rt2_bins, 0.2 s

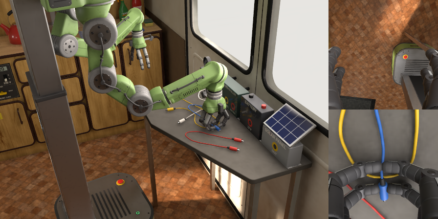R 468 -307 -3, 0 0 -100, 100 1 0, 0, tips 19 -8 130, 18 5 130, -18 11 128, -18 -12 129. L 415 345 74, 0 0 -100, 0 -100 0, 126, tips 18 74 147, 18 -74 147, -18 -74 147, -18 74 147. Base. Camera -199 -1297 802, 35 78 -51, 90 -44 -6

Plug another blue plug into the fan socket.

0 127 138 145 128 128 140 255 128 130 125 128 124 122 128 123 123 128 132 123 128 128 128 128 128 128 0 128 128 128 128 128 128 128 128 128 128 128 128 128 128 128
